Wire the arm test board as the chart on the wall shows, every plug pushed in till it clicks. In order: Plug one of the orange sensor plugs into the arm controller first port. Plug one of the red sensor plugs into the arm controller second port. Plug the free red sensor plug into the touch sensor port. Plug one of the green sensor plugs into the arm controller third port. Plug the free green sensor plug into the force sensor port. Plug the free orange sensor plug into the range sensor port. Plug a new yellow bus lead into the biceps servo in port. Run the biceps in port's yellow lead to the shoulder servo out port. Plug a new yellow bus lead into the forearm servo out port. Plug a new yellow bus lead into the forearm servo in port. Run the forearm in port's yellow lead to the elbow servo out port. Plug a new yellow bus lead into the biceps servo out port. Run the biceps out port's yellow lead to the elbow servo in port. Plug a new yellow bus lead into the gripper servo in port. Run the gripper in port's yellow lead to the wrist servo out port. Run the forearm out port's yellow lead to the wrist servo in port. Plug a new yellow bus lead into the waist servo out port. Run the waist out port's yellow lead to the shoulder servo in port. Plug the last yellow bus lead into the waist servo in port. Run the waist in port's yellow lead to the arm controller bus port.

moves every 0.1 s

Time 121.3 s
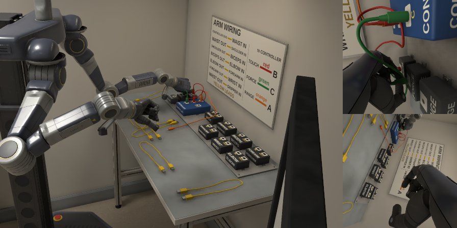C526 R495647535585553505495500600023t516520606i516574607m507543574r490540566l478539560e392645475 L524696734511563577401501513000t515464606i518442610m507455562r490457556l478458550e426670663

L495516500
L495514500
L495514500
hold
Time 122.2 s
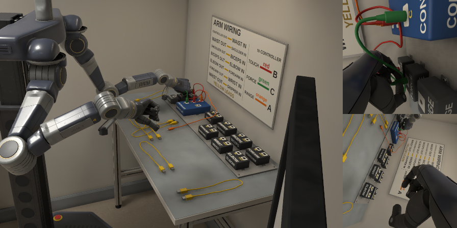C526 R496647536585553505495500600023t516520606i516574607m507543574r490540566l478539560e393645475 L524697734511563577401502513000t516465606i518442609m507456565r490457558l478459552e426670663

L499495499t500513500i498484498m499499508r500502505l501502508
L498490497t500516501i498482499m500500503r500501504
L496484494t500510501i499491500m500501505
L492478491499501500500i500498500r500500502
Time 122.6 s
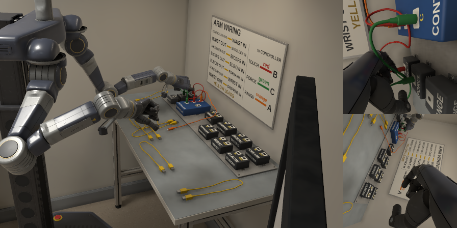C526 R495647536585553505495500600023t516520606i516574607m507543574r490540566l478539560e392645475 L523691732511563577401502513024t516480606i516425607m506456573r490458563l479461559e425671662

L487474490498502500500t500501500r500500502
L479469490495504501500r500500502
L473466489491508502500t500499500
L468465489488511503500r500501501
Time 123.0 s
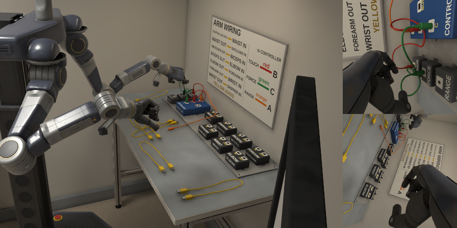C526 R495647536585553505495500600023t516520606i516574607m507543574r490540566l478539560e392645475 L513678727517571569403501522024t516480606i517426607m506457575r490458565l479461559e421672662

L465467489486513504500r500501501
L465471490487513505500
L467476491488512505500r500501501
L469481491489511505500
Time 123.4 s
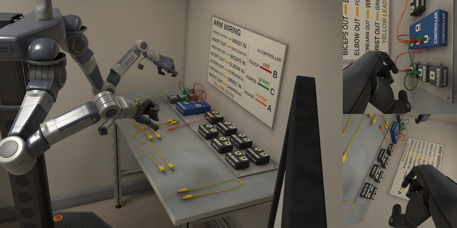C526 R495647536585553505495500600023t516520606i516574607m507543574r490540566l478539560e392645475 L499667722523583551408501540023t516479606i517426607m506457575r490460566l479461559e421670668

L473486492491509505500
L484491496
L494497499498501501500
hold
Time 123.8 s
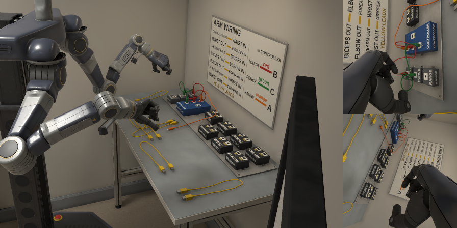C526 R495647536585553505495500600023t516520606i516574607m507543574r490540566l478539560e392645475 L493664720523586545411500546023t516479606i517426607m506457575r490460566l479461559e421669671

hold
hold
hold
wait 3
B500503496
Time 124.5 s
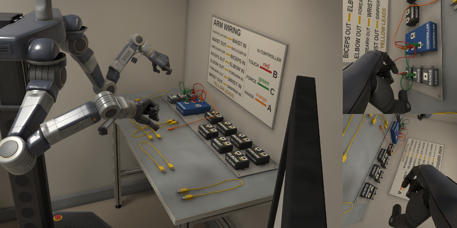C526 R495647536585553505495500600023t516520606i516574607m507543574r490540566l478539560e392645475 L493664720523586545411500546023t516479606i517426607m506457575r490460566l479461559e421669671

B499511484
B498521467
B497531452
B497538441
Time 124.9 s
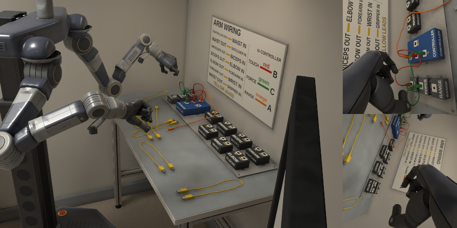C526 R487647533585553495506499600023t516520606i516574607m507543574r490540566l478539560e381645482 L506664716528586542417500556023t516479606i517426607m506457575r490460566l479461559e427669675

B497542436
B497542435
B498539440
B498532449
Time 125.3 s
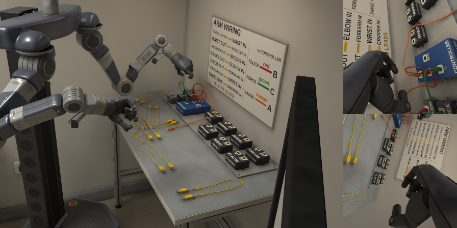C526 R473647532582553479525500597023t516520606i516574607m507543574r490540566l478539560e359645502 L527664708535587536429500570023t516479606i517426607m506457575r490460566l479461559e442669682

B498523463
L498498498500500500500 B499512480
hold
hold
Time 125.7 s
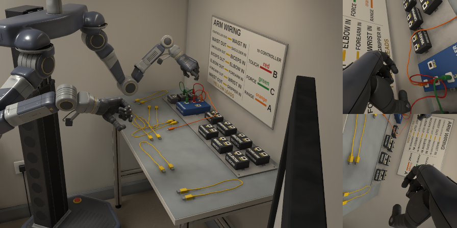C526 R469647531581553475530500595023t516520606i516574607m507543574r490540566l478539560e351645510 L532664704537587534433500574023t516479606i517426607m506457575r490460566l479461559e448669684

hold
hold
hold
hold
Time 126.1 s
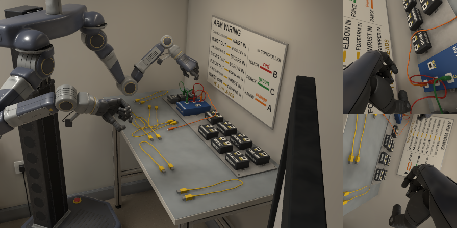C526 R469647531581553475530500595023t516520606i516574607m507543574r490540566l478539560e351645510 L532664704537587534433500574023t516479606i517426607m506457575r490460566l479461559e448669684

hold
hold
L497499494496501505500
L494500487491502510500
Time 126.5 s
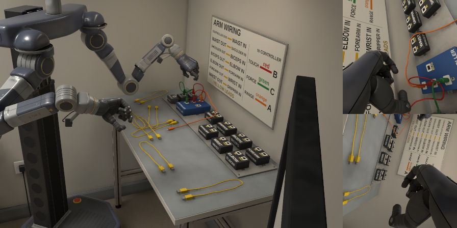C526 R469647531581553475530500595023t516520606i516574607m507543574r490540566l478539560e352645510 L531664702533590530433499575023t516479606i517426607m506457575r490460566l479461559e449668684

L492504478488503513500
L489509469486504515500
L486514460485504517500
L483518455485504518500
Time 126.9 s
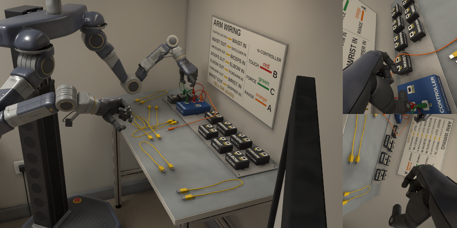C526 R469647531581553475530500595023t516520606i516574607m507543574r490540566l478539560e352645510 L525670686511599509438500578023t516479606i517426607m506457575r490460566l479461559e452666683

L482522452485504518500
L483525452485504518500
L483528453486504518500
L483530455487504517500
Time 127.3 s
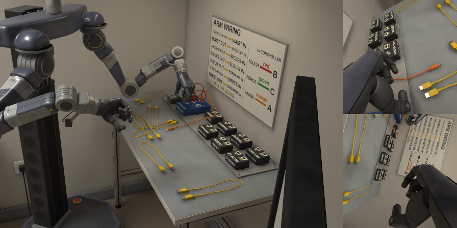C526 R469647531581553475530500595023t516520606i516574607m507543574r490540566l478539560e351645510 L516681664482598488443500582023t516479606i517426607m506457575r490460566l479461559e450669676

L485532459489503515500
L487533464491502513500
L489533472493502510500
L491531479495501506500
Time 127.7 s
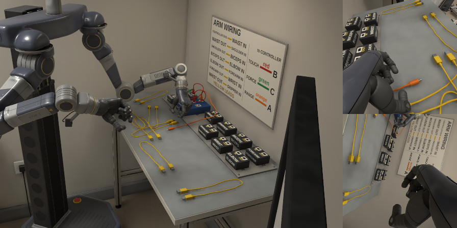C526 R469647531581553475530500595023t516520606i516574607m507543574r490540566l478539560e351645510 L510696649464591477446500584023t516479606i517426607m506457575r490460566l479461559e446672671

L494528487
L497524494
L498514498
hold
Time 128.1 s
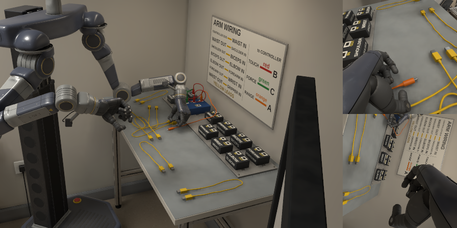C526 R469647531581553475530500595023t516520606i516574607m507543574r490540566l478539560e351645510 L509704646463590476446500584023t516479606i517426607m506457575r490460566l479461559e443673670

hold
L500499501500500500500
hold
hold
L495505497t500496500i500504501
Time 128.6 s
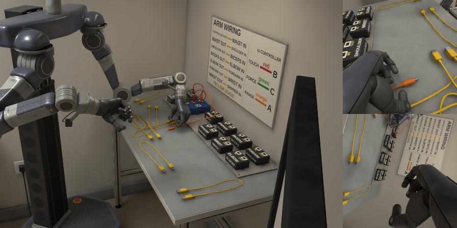C526 R469647531581553475530500595023t516520606i516574607m507543574r490540566l478539560e351645510 L509704646463590476446500584023t516479606i517426607m506457575r490460566l479461559e443673670

L492512493t500495500
L493514494i500505500
L496513497t501497500i501505500
L498510499i501505500
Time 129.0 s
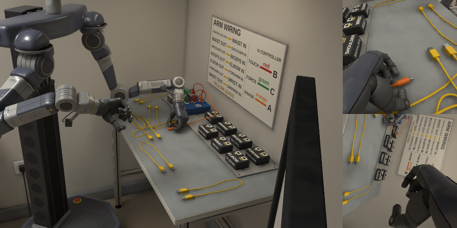C526 R469647531581553475530500595023t516520606i516574607m507543574r490540566l478539560e351645510 L507710644463590476446500584015t517474607i517432608m506457575r490460566l479461559e440675669

L499506500i501505500
L499503501t500498500i500505500
Lt499497500i500505500
Lt499496500i500505500
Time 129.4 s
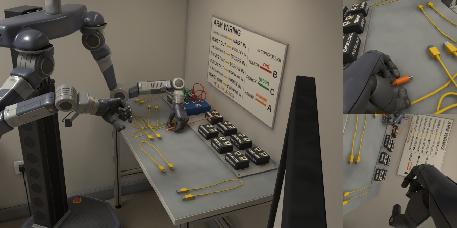C526 R469647531581553475530500595023t516520606i516574607m507543574r490540566l478539560e352645510 L507711644463590476446500584011t518473606i518438608m506457575r490460566l479461559e439675669

Lt500495500i501505500
Li501505500
Lt500495500i501505500
Li500505500
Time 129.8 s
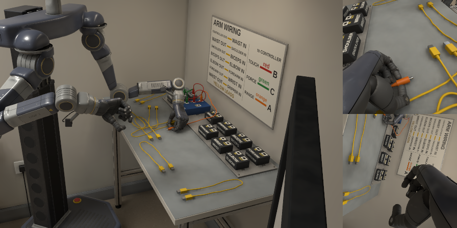C526 R469647531581553475530500595023t516520606i516574607m507543574r490540566l478539560e352645510 L507711644463590477446500584004t519469606i519444608m506457575r490460566l479461559e439675669

Lt499500500i500501500
Lt500492496i501507496m500500498r500500498l500500499
Lt501484492i503513491m500500497r500500497l500500497
Lt502480489i504517488m500500497
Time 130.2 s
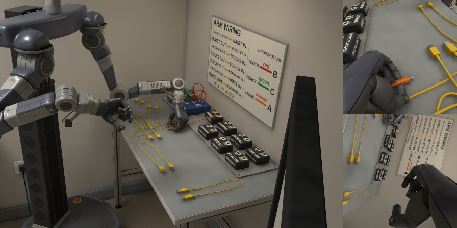C526 R469647531581553475530500595023t516520606i516574607m507543574r490540566l478539560e352645510 L507711644463590476446500584001t519467606i519445607m507457573r490460564l479461558e439675669

Li504517489m500500497r500500497
Lt501482490m500500497r500500497l501499498
L499499500i504518489m500500497l501499498
L499494500501500499500t501482489i504518488m500500497r500500497l501499498
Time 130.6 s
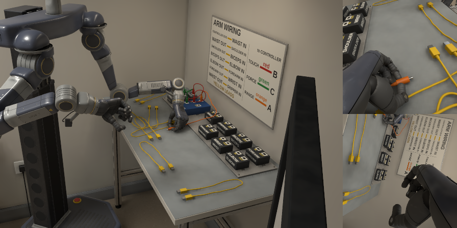C526 R469647531581553475530500595023t516520606i516574607m507543574r490540566l478539560e352645510 L507711644463590476446500584000t518466606i519445608m507457569r490460561l479460555e439675669

L500488501502500497500t501482490i504518489m500500497l500500498
L501483502504500493500t501486493i503514492m500500497r500499497l500500498
L501481502507500490500t500491496i502510495m500500497l500500498
L501480502509500488500m500500497r500499498l500499498
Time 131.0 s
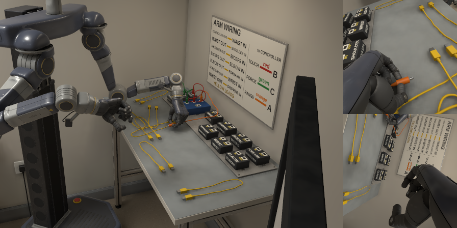C526 R469647531581553475530500595023t516520606i516574607m507543574r490540566l478539560e351645510 L508705644472595482446500584000t518466607i519445609m507457566r490459558l479460553e437676669

L502480502509500486500t501489494i503512493
L502481502509500485500t501490494i502511493m500499498r499499499l500499499
L501482502509500487500t501491495i502510494l500499499
L501482502508500488500m500499499r499499499
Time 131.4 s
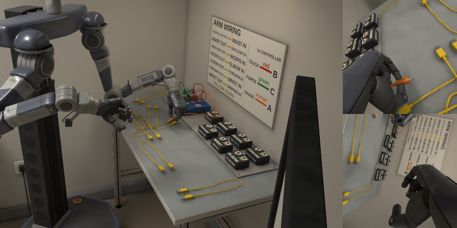C526 R469647531581553475530500595023t516520606i516574607m507543574r490540566l478539560e352645510 L509696646494600496446500584001t517466607i519445609m507456563r490459557l478458551e432677668

L501482502506500490500r500498499
L501483501505500493500
L500487501503500496500
L500493501501500498500
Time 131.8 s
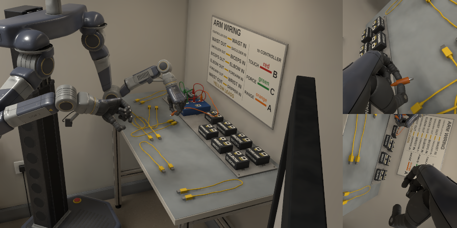C526 R469647531581553475530500595023t516520606i516574607m507543574r490540566l478539560e352645510 L510689646505600504446500584001t517466607i519445609m507455562r490457556l478458551e431677668

hold
hold
hold
B500500503
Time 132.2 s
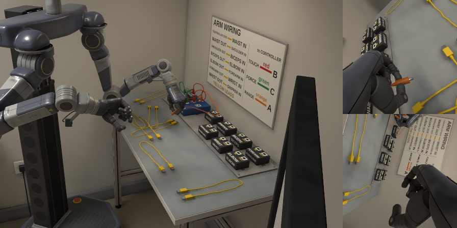C526 R469647531581553475530500595023t516520606i516574607m507543574r490540566l478539560e352645510 L511689646506600504446500584001t517466607i519445609m507455562r490457556l478458551e432677668

B500500515
B499500531
L499500501 B499500546
B499501557
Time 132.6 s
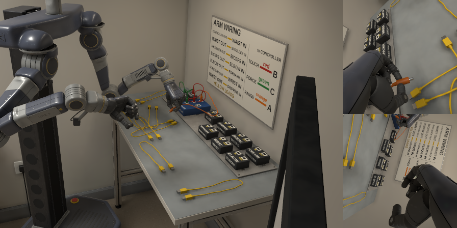C526 R477647539583553482522499598023t516520606i516574607m507543574r490540566l478539560e361645508 L508689658505600504439500579001t517466607i519445609m507455562r490457556l478458551e427677672

B499501564
B498500564
B498500560
B499500550
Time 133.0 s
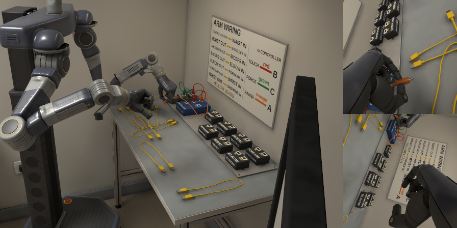C526 R490647560585553498503500600023t516520606i516574607m507543574r490540566l478539560e383645507 L498689683504600505425500566001t517466607i519445609m507455562r490457556l478458551e416677681

B500500536
B500500520
hold
hold
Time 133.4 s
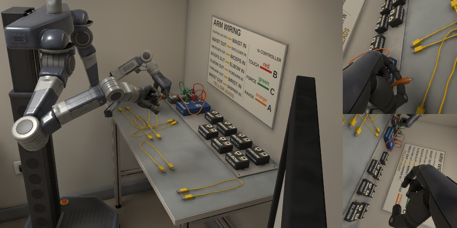C526 R494647568585553504495500600023t516520606i516574607m507543574r490540566l478539560e391645508 L493689691504600505420500560001t517466607i519445609m507455562r490457556l478458551e411677684

hold
hold
hold
hold
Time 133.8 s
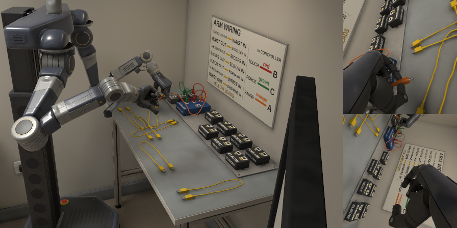C526 R494647568585553504495500600023t516520606i516574607m507543574r490540566l478539560e391645508 L493689691504600505420500560001t517466607i519445609m507455562r490457556l478458551e411677684

L500493502502498498500
L500486503504497497500
L501480506506496496500
L503474510508494495500
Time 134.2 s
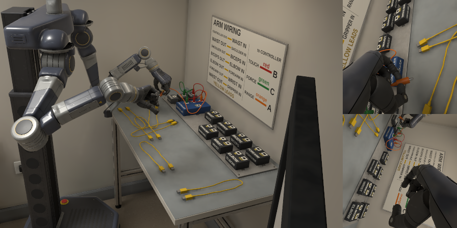C526 R494647568585553504495500600023t516520606i516574607m507543574r490540566l478539560e391645508 L494682693509599513417500556001t517466607i519445609m507455562r490457556l478458551e412677684

L505467515509493494500
L507462519509492492500
L508460523509490487500
L508460526508489483500
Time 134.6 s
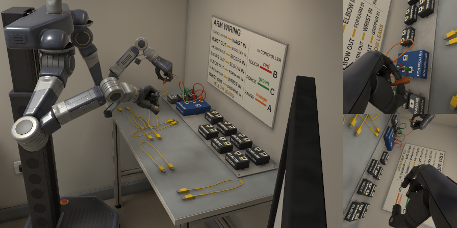C526 R494647568585553504495500600023t516520606i516574607m507543574r490540566l478539560e391645508 L498665702522594528411507544001t517466607i519445609m507455562r490457556l478458551e417675687

L508462528509489481500t502490495i502511494
L510466530510487482500i502510494
L513474533513485485500t502489494i502512493
L515485535516484489500t502487492i502514491
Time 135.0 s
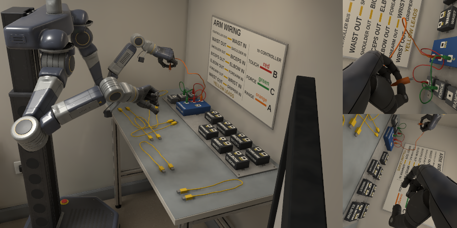C526 R494647568585553504495500600023t516520606i516574607m507543574r490540566l478539560e391645508 L505652717535580549407524528001t518466607i519445609m507455562r490457556l478458551e418675687

L515506532518485497500t502485491i503515490
L514527528518486505500t502483490i503517489
L511541520515490511500t502481488i504518487
L508548513512494514500t502480488i504519487
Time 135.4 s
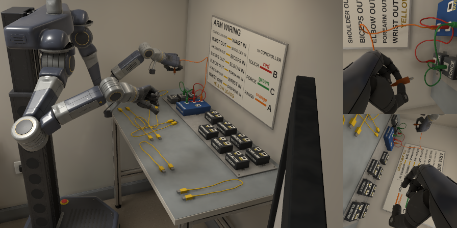C526 R494647568585553504495500600023t516520606i516574607m507543574r490540566l478539560e391645508 L510664729518567572402510515001t518466607i519445608m507455562r490457556l478458551e416676685

L505549507508497512500
L501545504504498508500
L500539502502499504500
L499534501t502484491i503516490
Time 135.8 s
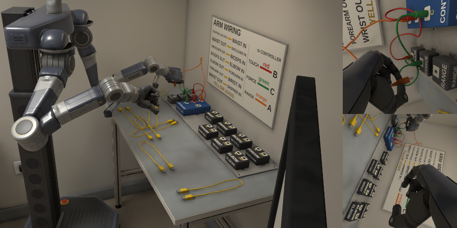C526 R494647568585553504495500600023t516520606i516574607m507543574r490540566l478539560e391645508 L511682731509564576401499512001t518466607i519445609m507455562r490457556l478458551e412677683

L499528501t501489494i502512493m500499499r500499499l500500499
L499522501t501491495i502510494r500500499
L499512500
Lm500500501l500500501
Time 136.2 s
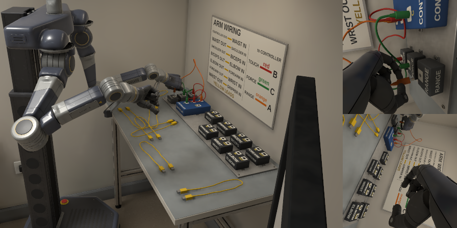C526 R494647568585553504495500600023t516520606i516574607m507543574r490540566l478539560e391645508 L511690731509564576401499512002t518466607i521445609m507454562r490457555l478458550e409678682

hold
hold
hold
L501504502499500497500
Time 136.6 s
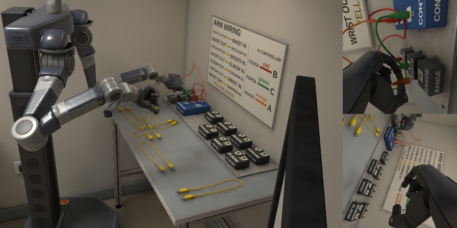C526 R494647568585553504495500600023t516520606i516574607m507543574r490540566l478539560e391645508 L511690731509564576401500513002t518466607i521445609m507455563r490457555l477458551e409678682

L502507503499500494500
L500508502499500495500
L499506500
L499505500
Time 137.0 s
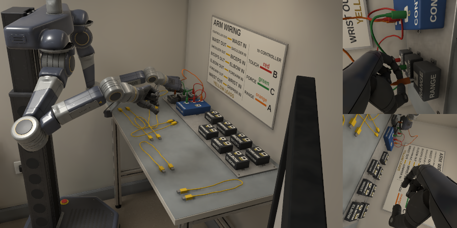C526 R494647568585553504495500600023t516520606i516574607m507543574r490540566l478539560e391645508 L512693731513564575401505513002t518466607i521445609m507455563r490457555l477458551e406679681

L499505499
L498504497
L497504495t501489494i500512493r500500501
L497503495t502487493i500514492
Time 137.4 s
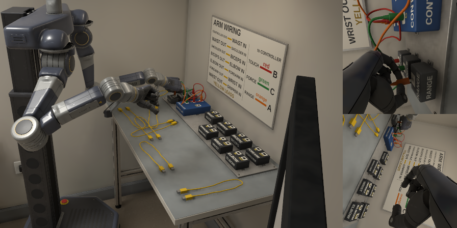C526 R494647568585553504495500600023t516520606i516574607m507543574r490540566l478539560e391645508 L511694730513564576401505512002t516466607i519445609m507455563r490457555l477458551e406679681

L497503495t503485491i502515490
L497502496t504483490i504517489
Lt504481489i504519487
Lt504480487i505520485
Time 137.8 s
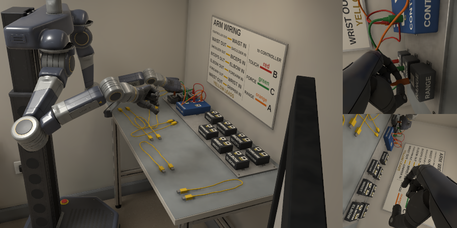C526 R494647568585553504495500600023t516520606i516574607m507543574r490540566l478539560e391645508 L511694730513564576401506512001t516466607i519445609m507455563r490457556l478458551e405679680

hold
hold
L498503497
L497503495
L497504496
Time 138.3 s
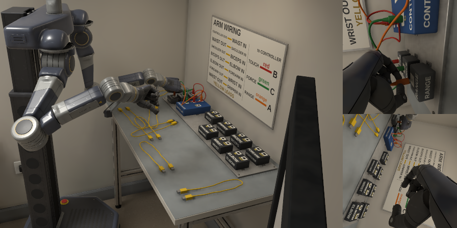C526 R494647568585553504495500600023t516520606i516574607m507543574r490540566l478539560e391645508 L511694729513564576401506512001t516466607i518445609m507455563r490457556l478458551e404679680

L498506497
L498508498
L498509498
L497510498
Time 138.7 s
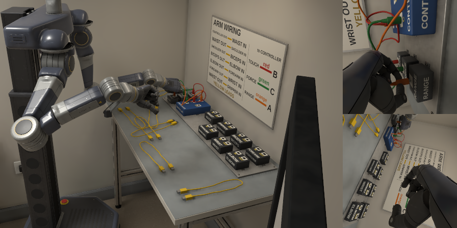C526 R494647568585553504495500600023t516520606i516574607m507543574r490540566l478539560e391645508 L511695729514564576401506513001t516466607i518445609m507455563r490457556l478458551e404679680

L497511498
L497512499
L497513499
L497513500
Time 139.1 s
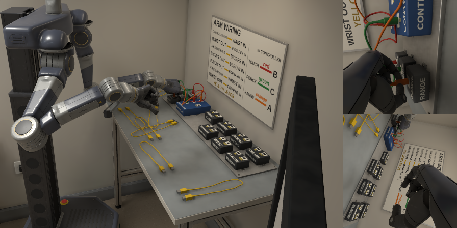C526 R494647568585553504495500600023t516520606i516574607m507543574r490540566l478539560e391645508 L510697729514564576401506513001t515466607i518444609m507455563r490457556l478458551e404679680

L497511499
hold
hold
L498504500499500501500t504483490i504518487m500501501l501501500
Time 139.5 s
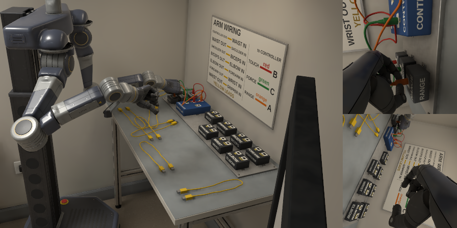C526 R494647568585553504495500600023t516520606i516574607m507543574r490540566l478539560e391645508 L510697729514564576401507513001t515466607i518444609m507455563r490457556l478458551e404679680

L499498500500500500500t503494496i501504494m500501505r500501502l501500501
L499496501t501509500i499488498m500502508r500501505l502503505
L499495500t500512501i498483499m500501506r500502506l501502505
L498489497t500515501i498481500r500501506
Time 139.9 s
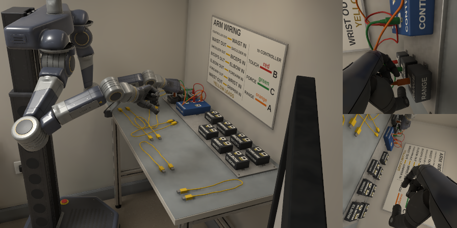C526 R494647568585553504495500600023t516520606i516574607m507543574r490540566l478539560e391645508 L510695728514563576401506513016t516474607i517432608m507457570r490459561l479460556e403679680

L496481493t500509500i499491500m499500505
L493473491498502500500t500503499r500501505l500500502
L488466491496504501500r499500505
L481461492491508504500r499500506l500500502
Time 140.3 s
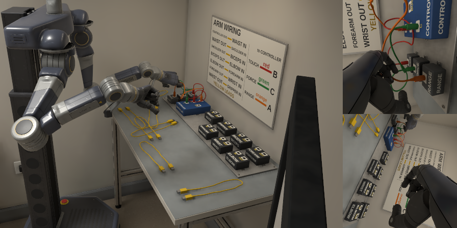C526 R494647568585553504495500600023t516520606i516574607m507543574r490540566l478539560e391645508 L506683724517567572402506517024t516480606i517426607m506457574r490460567l479460558e403679680

L475459493487513506500r500500502l500500502
L472461492485516507500r500500499
L470467493485516508500
L470475492487514507500r500500498
